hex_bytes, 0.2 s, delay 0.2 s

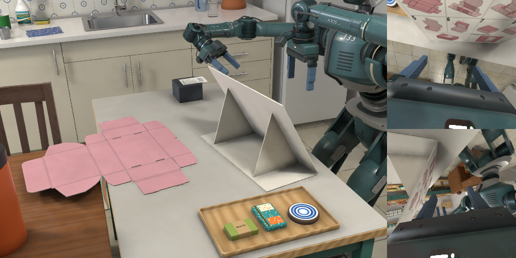R 120 500 1552, 68 57 -47, 58 -2 81, 72. L 308 447 1246, 0 100 0, -27 0 96, 110. Base. Camera 1515, -2 43 90, 100 4 0

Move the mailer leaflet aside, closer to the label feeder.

81276B7C789B6A39325F6800800800800800800000800800800
